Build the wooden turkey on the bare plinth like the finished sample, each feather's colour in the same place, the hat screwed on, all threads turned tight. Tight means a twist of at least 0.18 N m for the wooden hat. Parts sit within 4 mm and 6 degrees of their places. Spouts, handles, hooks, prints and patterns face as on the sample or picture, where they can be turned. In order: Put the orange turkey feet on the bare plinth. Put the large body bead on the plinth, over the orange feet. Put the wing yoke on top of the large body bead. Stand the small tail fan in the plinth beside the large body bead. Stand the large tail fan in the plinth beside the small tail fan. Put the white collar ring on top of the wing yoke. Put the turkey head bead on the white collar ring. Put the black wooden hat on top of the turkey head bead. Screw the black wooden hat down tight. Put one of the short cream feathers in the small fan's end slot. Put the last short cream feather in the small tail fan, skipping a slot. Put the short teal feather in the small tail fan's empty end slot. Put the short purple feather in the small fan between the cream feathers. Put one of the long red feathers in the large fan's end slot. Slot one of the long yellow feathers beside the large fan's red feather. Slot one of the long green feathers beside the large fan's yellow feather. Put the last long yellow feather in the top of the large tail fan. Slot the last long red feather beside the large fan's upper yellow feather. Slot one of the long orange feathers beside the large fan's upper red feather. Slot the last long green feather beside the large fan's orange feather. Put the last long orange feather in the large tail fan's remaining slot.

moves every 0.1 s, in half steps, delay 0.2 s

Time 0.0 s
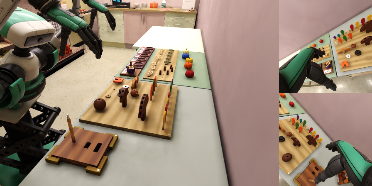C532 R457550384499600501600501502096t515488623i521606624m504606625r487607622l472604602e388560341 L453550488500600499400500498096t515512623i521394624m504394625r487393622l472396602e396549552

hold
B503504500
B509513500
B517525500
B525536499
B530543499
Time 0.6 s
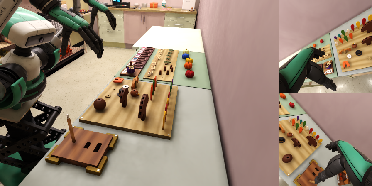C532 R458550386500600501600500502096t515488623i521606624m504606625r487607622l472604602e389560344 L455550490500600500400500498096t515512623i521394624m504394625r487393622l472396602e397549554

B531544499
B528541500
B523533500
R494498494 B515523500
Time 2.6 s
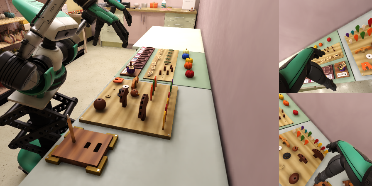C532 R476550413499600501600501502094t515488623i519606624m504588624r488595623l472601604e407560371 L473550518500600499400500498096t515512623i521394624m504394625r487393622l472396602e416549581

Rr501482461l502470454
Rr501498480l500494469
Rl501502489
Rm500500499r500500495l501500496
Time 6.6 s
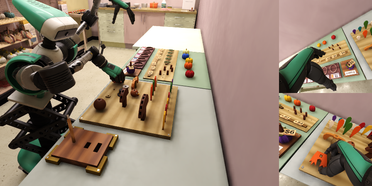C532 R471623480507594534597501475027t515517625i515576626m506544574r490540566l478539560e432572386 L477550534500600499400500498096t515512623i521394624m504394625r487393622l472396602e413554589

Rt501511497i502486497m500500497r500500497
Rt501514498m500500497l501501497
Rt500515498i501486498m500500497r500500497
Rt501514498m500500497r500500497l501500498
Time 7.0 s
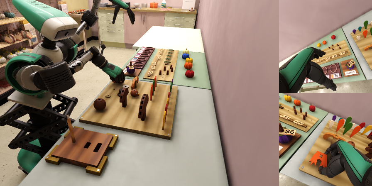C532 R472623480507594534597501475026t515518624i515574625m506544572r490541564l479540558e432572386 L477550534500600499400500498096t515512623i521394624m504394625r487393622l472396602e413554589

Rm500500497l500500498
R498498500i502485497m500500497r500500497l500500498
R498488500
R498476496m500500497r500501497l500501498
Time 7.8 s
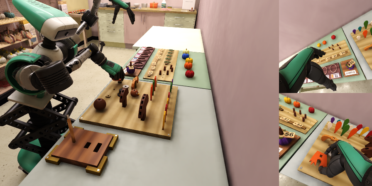C532 R471618477507594534597501475026t515518624i515574625m506544565r490541558l478541553e430571384 L477550535500600499400500498096t515512623i521394624m504394625r487393622l472396602e413554589

R486462395m500501499r500501499l500501499e408528420
R485464392e403538428
R482466394e401542438
R482466394e404544452
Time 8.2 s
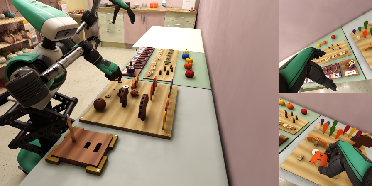C532 R469609457508594534597501475026t515518624i515574625m506544563r490542556l478542552e415574369 L477550534500600499400500498096t515512623i521394624m504394625r487393622l472396602e413554589

R482464394
R480464394
R476464396
R474464396
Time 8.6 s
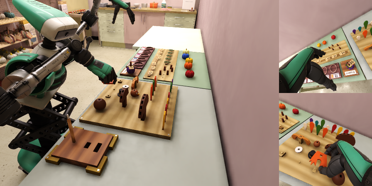C532 R466602435508594534597501475026t515518624i515574625m506545563r490542556l478542551e394583358 L477550534500600499400500498096t515512623i521394624m504394625r487393622l472396602e413554589

R474464396
R472466395
R468466397e452538504
R466466399e462534503
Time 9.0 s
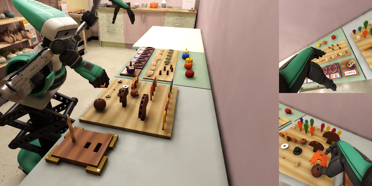C532 R460594412508594534597501475026t515518624i515574625m506545563r490542556l478542551e378593355 L477550534500600499400500498096t515512623i521394624m504394625r487393622l472396602e413554589

R466470399
R464478397 L500498500
R460488394
R460494394
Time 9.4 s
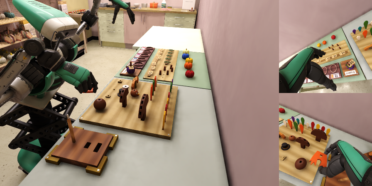C532 R453588390508594534597500475026t515518624i515574625m506545563r490542556l478542551e368600356 L477550534500600499400500498096t515512623i521394624m504394625r487393622l472396602e413555589

R460500396
R462502403500500500500e469504508
R470508425e471502508
R482512452
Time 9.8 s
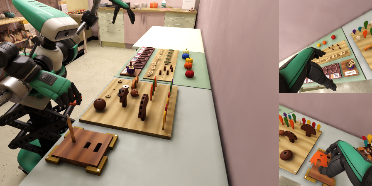C532 R445587367508594534597500475026t515518624i515574625m506545563r490542556l478542551e361604358 L477550534500600499400500498096t515512623i521394624m504394625r487393622l472396602e413555588

R492516479
R498516494
R502510500
hold
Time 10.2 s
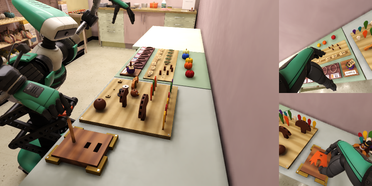C532 R441590358508594534597500475026t515518624i515574625m506545563r490542556l478542551e356605359 L477550534500600499400500498096t515512623i521394624m504394625r487393622l472396602e413554589

hold
hold
R500500502496502502500
R500504502490504505500
R500508504490506505500
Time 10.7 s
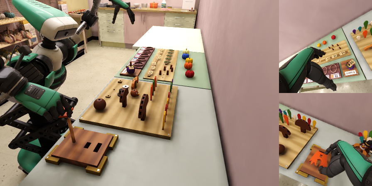C532 R441591358508594534597500475026t515518624i515574625m506545563r490542556l478542551e356605359 L477550534500600499400500498096t515512623i521394624m504394625r487393622l472396602e413554589

R500508502494504504500
R500510500496502502500
R500510500
R498510500
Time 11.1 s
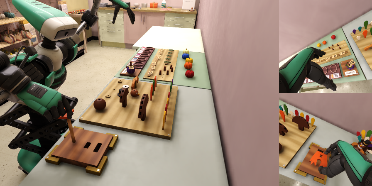C532 R441592359507596528596502472026t515518624i515574625m506545563r490542556l478542551e355604359 L477550534500600499400500498096t515512623i521394624m504394625r487393622l472396602e413554589

R498510500
R500510500
R500510502
R500510502
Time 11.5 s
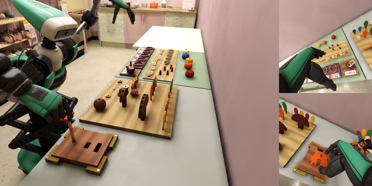C532 R441594358506596527596502471026t515518624i515574625m506545563r490542556l478542551e354605360 L477550534500600499400500498096t515512623i521394624m504394625r487393622l472396602e413554589

R500510500
R500506498
hold
R500500500
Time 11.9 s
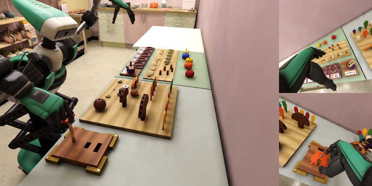C532 R441597359506596527596502472026t515518624i515574625m506545563r490542556l478542551e353606361 L477550534500600499400500498096t515512623i521394624m504394625r487393622l472396602e413554589

hold
hold
R498514500
R498532500
R498546502e481522513
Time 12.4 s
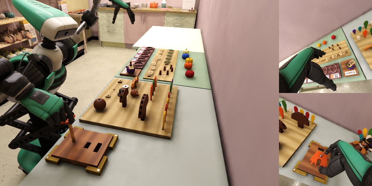C532 R441597359506596527596502472026t515518624i515574625m506545563r490542556l478542551e352606361 L477550534500600499400500498096t515512623i521394624m504394625r487393622l472396602e413554589

R500552502500500498500
R500556500
R500556500
R498556500
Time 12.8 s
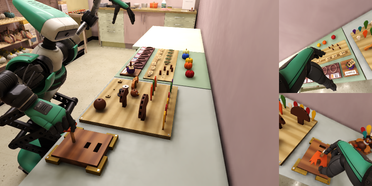C532 R441608359507596527596501472026t515518624i515574625m506545563r490542556l478542551e348610363 L477550534500600499400500498096t515512623i521394624m504394625r487393622l472396602e413555588

R498554500e476520518
R500544500498502500500e483518515
R500534500t501510499i501489498r500501500e487510511
R500520500t500503500i500496500r500501500e489506507
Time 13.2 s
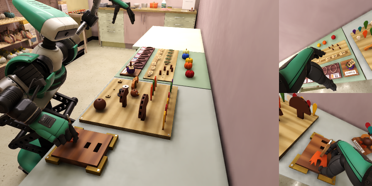C532 R441619359507596526596501471026t515518624i515574625m506545563r490542556l478542551e343613367 L477550534500600499400500498096t515512623i521394624m504394625r487393622l472396602e413554588

R500508500t500499500i500501500r500499500
R500502500t500499500r500499500
Rt500498500i500502500
Rt500497500i500502500
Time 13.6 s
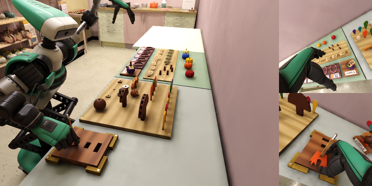C532 R441623359507596526596500471028t516517624i515575626m506545563r490542556l478542551e341615368 L477550534500600499400500498096t515512623i521394624m504394625r487393622l472396602e413554589

R500500500t500494500i500506500m500500502r500500501l500499501
R500496500t500492500i500509500m500499506r500498503l500500503
R500490500t500492500i500509500m500500506r500499506l500499504
R500472500t500497500i500504500m500500506l501498506
R498454500t500501500i500499500m500500505r500500503
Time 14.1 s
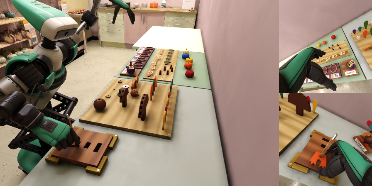C532 R441623359507596526596501471036t515512624i515581626m506544565r490541557l478541552e341614368 L477550534500600499400500498096t515512623i521394624m504394625r487393622l472396602e413554589

R498434500m500499504r500500502l500500502e524488482
R500416500m500499503r500500502l500500502e536480475
R500406500e544474471
R500406500m500500501r500500502
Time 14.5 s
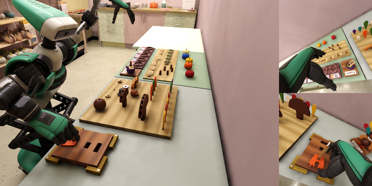C532 R441614358507596526596500471039t515510624i515584626m506544573r490540563l478540558e344612366 L477550534500600499400500498096t515512623i521394624m504394625r487393622l472396602e413554589

R500418502r500500502
R500434502
R500462500
R500486500
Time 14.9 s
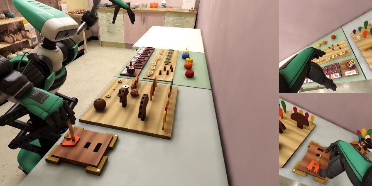C532 R441595359507596526596500471038t515510624i515583626m506543574r490540565l478540559e353606360 L477550534500600499400500498096t515512623i521394624m504394625r487393622l472396602e413555588

hold
hold
Rt500499500i500501500m500500501
Rt500494501i501507501m499501512
Rt500487501i505515501m498514535
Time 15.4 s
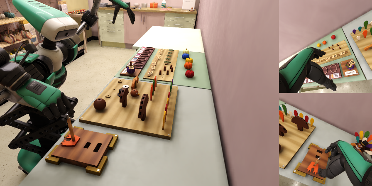C532 R441590359507596526596501471038t515510624i515583626m506543574r490541566l478540559e356603359 L477550534500600499400500498096t515512623i521394624m504394625r487393622l472396602e413555588

Rt500481499i506516499m499537546
Rt500484498i507514498m501558537
Rt500490498m502549516
Rm502528502
